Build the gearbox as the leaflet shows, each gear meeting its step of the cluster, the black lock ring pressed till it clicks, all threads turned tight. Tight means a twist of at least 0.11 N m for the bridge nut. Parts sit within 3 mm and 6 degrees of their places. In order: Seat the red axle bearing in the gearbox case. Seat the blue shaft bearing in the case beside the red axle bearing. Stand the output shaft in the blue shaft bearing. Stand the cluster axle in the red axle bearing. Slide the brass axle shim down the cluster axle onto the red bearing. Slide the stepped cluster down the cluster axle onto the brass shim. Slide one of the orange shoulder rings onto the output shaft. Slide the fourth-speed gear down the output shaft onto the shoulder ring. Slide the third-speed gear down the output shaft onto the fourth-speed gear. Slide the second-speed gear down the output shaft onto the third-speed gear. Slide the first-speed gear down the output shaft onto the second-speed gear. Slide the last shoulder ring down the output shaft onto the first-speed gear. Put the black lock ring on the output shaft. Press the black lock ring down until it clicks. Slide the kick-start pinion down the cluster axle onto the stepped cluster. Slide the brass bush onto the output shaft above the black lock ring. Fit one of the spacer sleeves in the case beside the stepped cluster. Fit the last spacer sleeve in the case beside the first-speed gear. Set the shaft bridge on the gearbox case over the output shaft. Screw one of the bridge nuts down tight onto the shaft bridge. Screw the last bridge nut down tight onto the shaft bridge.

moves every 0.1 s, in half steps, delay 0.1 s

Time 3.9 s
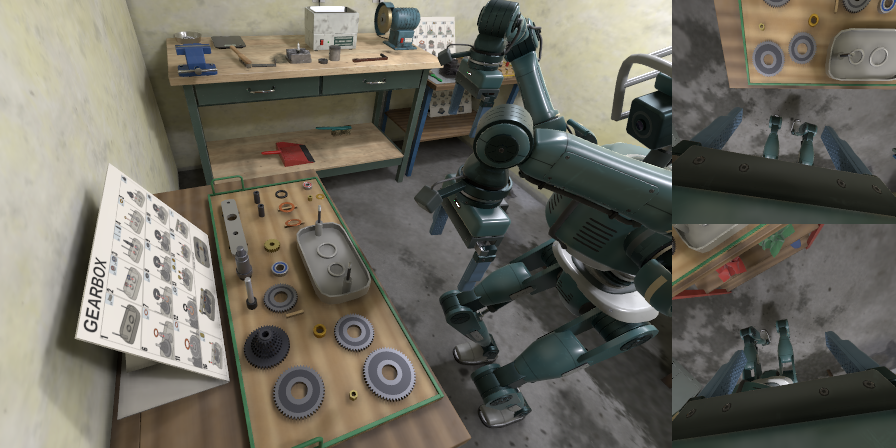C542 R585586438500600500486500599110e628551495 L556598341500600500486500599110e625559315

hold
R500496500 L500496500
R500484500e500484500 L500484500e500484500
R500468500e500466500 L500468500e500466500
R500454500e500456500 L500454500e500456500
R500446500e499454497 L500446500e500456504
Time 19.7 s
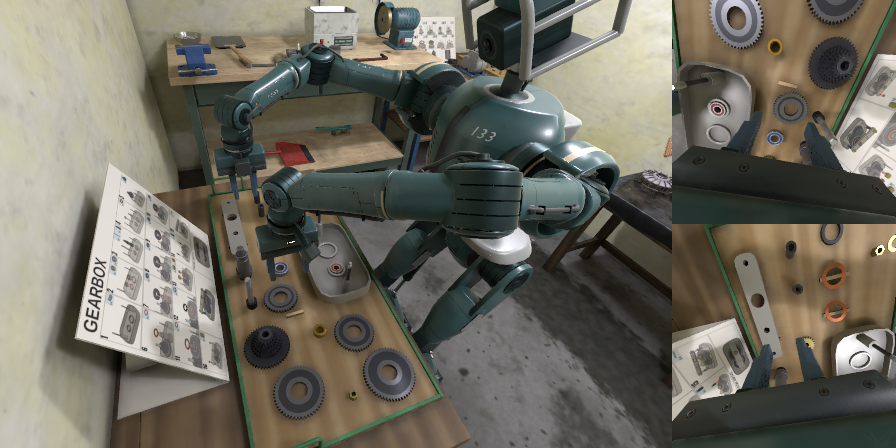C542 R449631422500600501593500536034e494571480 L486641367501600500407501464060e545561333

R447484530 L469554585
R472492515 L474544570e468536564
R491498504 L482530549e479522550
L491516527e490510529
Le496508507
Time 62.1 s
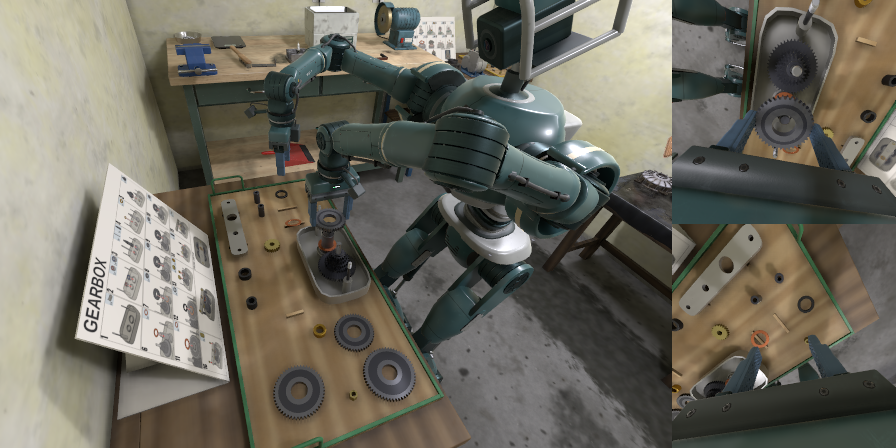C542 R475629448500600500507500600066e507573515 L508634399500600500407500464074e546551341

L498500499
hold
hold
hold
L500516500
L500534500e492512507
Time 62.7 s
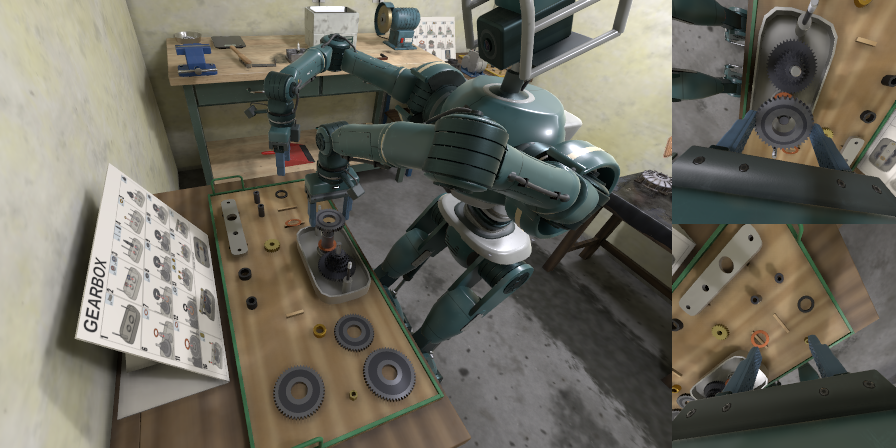C542 R475629448500600500507500600066e507573515 L508634399500600500407500464074e546551341

L500542500e489518508
L500538500e490518506
L500530500e493512505
L500518500
L500508500
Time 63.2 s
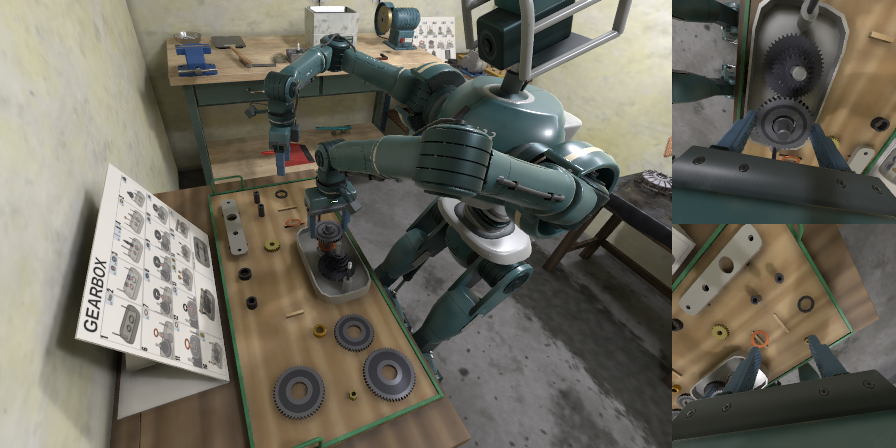C542 R475629448500600500507500600066e507573515 L508644399500600500407500464074e544555343

hold
hold
hold
L500510500
L500524500
L500532500
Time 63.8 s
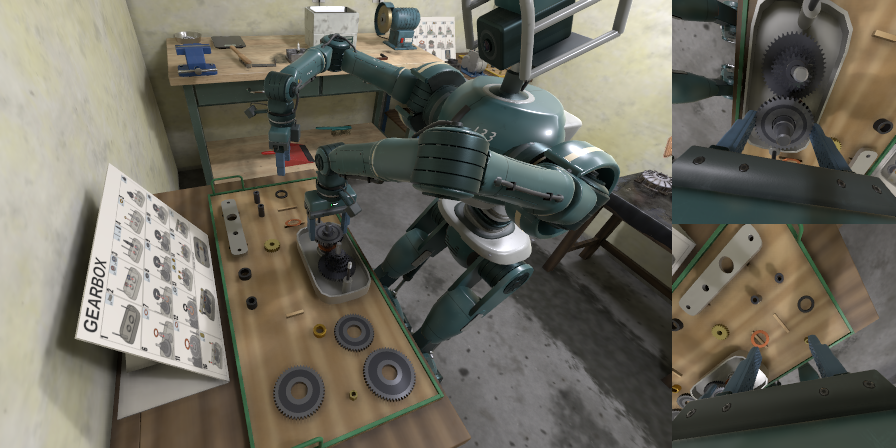C542 R475629448499600500507500600066e507573515 L508646399500600500407500464074e543556343

L500530500
L500526500
L500520500
L500510500
hold
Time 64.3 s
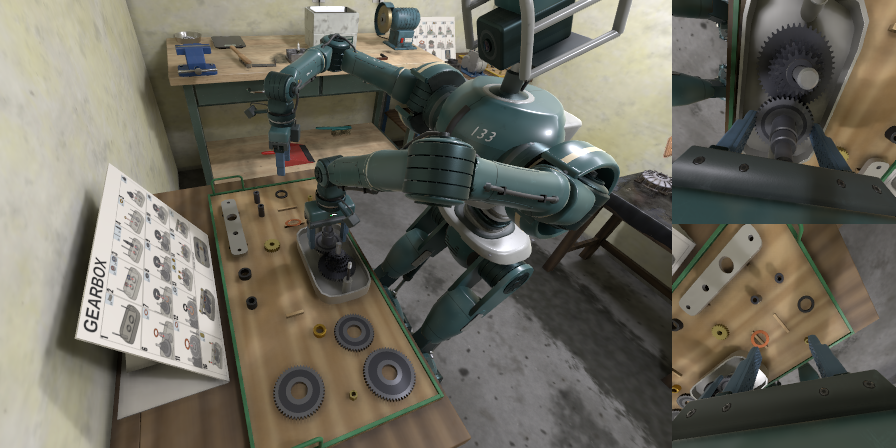C542 R475629448500600500507500600066e507573515 L508654399500600500407500464074e541560344

hold
L500500500500500500510
hold
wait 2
L500498500
L502480496
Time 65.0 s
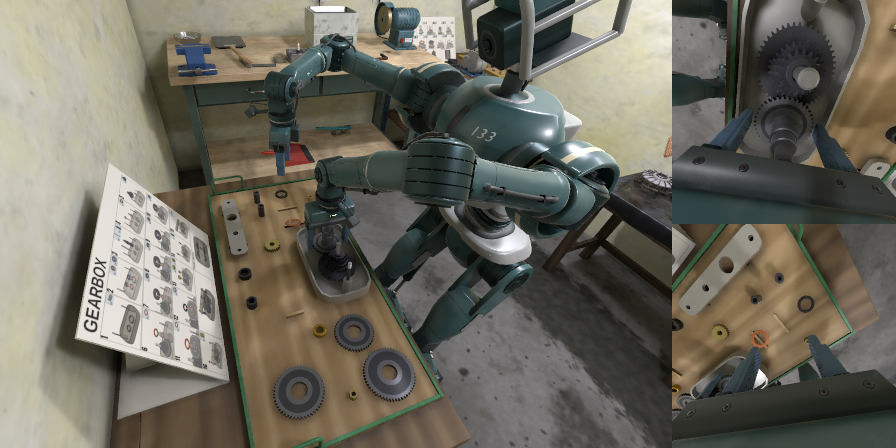C542 R475629448499600500507500600066e507573515 L508654399500600500407500464084e541560344

L504462487
L512454459500498500500
L519458431500496500518
L524478411501496498500
L528500404501496498500e546490427
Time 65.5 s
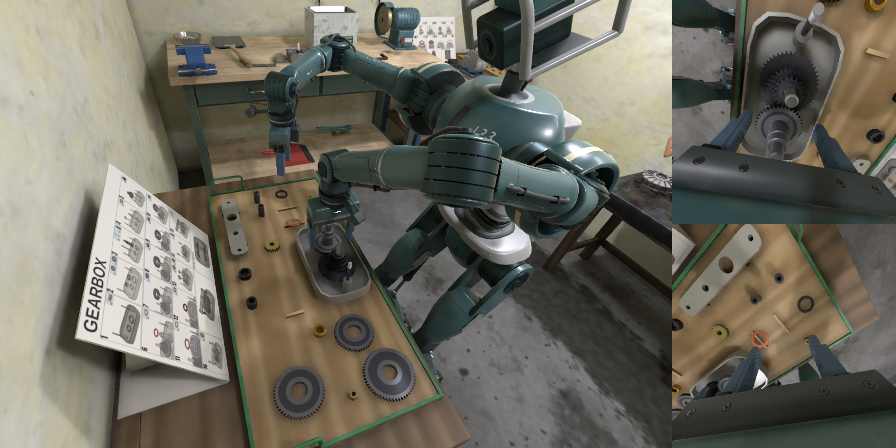C542 R475629448500600500507500600066e507573515 L511644389500600500407500462093e549554332

L526514403500496500500e547494432
L529522403500496500500e548500435
L528522404500496500500e552518428
L529522403498496499500e558546415
L528524404498494499500e564554418
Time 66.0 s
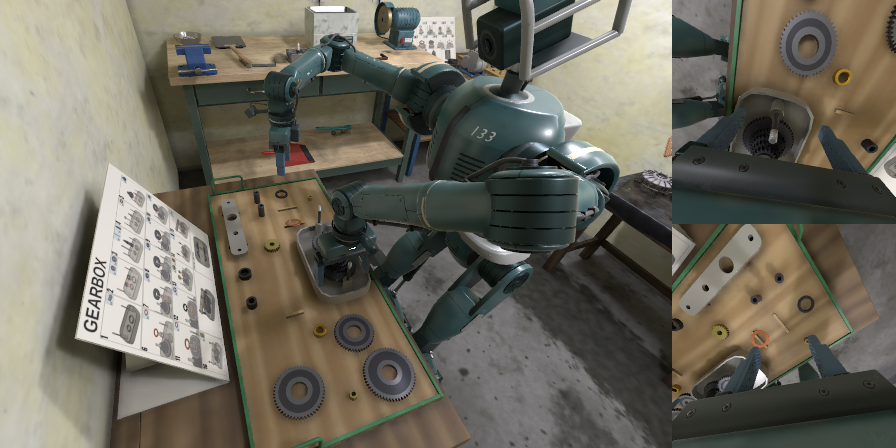C542 R475629448500600500507500600066e507573515 L518648363500600501409500459102e563557312

L527524406e566548430
L520518425500496500500e557538448
L514512445e541528467
L508506470
hold
